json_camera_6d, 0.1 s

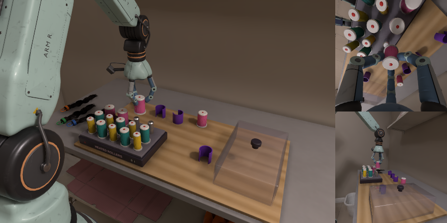R -101 -45 866, 0 85 52, 45 -47 76, 32, tips 0 -25 145, 21 12 145, -21 12 146. Base. Camera 578, 0 -86 -51
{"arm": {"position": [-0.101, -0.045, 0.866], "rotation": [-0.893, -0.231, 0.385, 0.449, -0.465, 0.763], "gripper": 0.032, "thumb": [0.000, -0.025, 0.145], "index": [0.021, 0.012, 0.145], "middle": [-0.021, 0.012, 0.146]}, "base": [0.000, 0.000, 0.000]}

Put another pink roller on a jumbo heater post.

{"arm": {"position": [-0.113, -0.038, 0.854], "rotation": [-0.893, -0.232, 0.385, 0.449, -0.456, 0.768], "gripper": 0.017, "thumb": [0.000, -0.015, 0.142], "index": [0.008, 0.005, 0.140], "middle": [-0.007, 0.004, 0.139]}, "base": [0.000, 0.000, 0.000]}
